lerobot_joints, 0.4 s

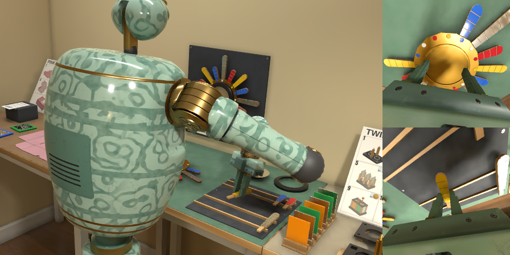R joints 55 51 -65 117 116 -117 -65, 358 -220 52, -25 8 -97, -28 -96 0, 17. L joints 97 31 -118 105 101 -74 31, 443 142 28, 0 1 -100, -91 -41 -1, 80. Torso joints 302. Base. Camera -727 -812 667, 76 56 -31, 60 -80 5
{"right_j1.pos": 55.1, "right_j2.pos": 51.5, "right_j3.pos": -64.9, "right_j4.pos": 116.7, "right_j5.pos": 116.4, "right_j6.pos": -117.4, "right_j7.pos": -64.8, "right_grip.pos": 16, "left_j1.pos": 96.7, "left_j2.pos": 31.0, "left_j3.pos": -117.9, "left_j4.pos": 104.6, "left_j5.pos": 100.5, "left_j6.pos": -74.2, "left_j7.pos": 31.4, "left_grip.pos": 73, "t1.pos": 302.2, "forward.pos": 0.0, "left.pos": 0.0, "turn_left.pos": 0.0}

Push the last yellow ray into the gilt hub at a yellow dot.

{"right_j1.pos": 61.6, "right_j2.pos": 35.1, "right_j3.pos": -68.1, "right_j4.pos": 103.4, "right_j5.pos": 114.0, "right_j6.pos": -115.7, "right_j7.pos": -49.4, "right_grip.pos": 0, "left_j1.pos": 96.7, "left_j2.pos": 31.0, "left_j3.pos": -117.9, "left_j4.pos": 104.6, "left_j5.pos": 100.6, "left_j6.pos": -74.2, "left_j7.pos": 31.2, "left_grip.pos": 80, "t1.pos": 301.4, "forward.pos": 0.0, "left.pos": 0.0, "turn_left.pos": 0.0}
